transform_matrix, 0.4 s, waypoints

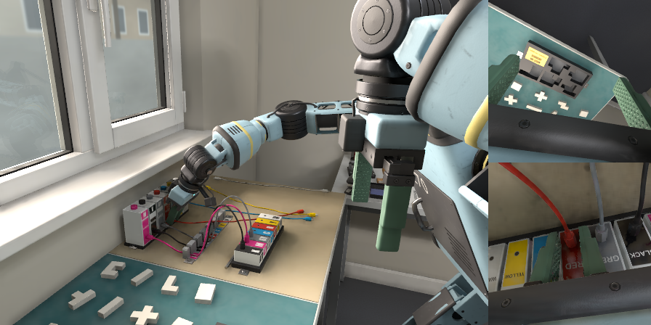R 730 -198 40, 44 -13 -89, 28 96 -1, 22. L 331 350 340, 1 0 -100, 0 100 0, 110. Base. Camera 453 741 526, 7 -95 -31, -100 -8 1
right matrix: -0.856 0.276 0.437 0.730 0.241 0.961 -0.134 -0.198 -0.457 -0.009 -0.889 0.040; gripper: 0.022
left matrix: -1.000 -0.003 0.007 0.331 -0.003 1.000 -0.001 0.350 -0.007 -0.001 -1.000 0.340; gripper: 0.110
base: 0.000 0.000 0.000

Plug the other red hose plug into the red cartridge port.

right matrix: -0.836 0.344 0.428 0.705 0.302 0.939 -0.166 -0.203 -0.459 -0.010 -0.888 0.096
left matrix: -1.000 -0.003 0.007 0.331 -0.003 1.000 -0.001 0.349 -0.007 -0.001 -1.000 0.341
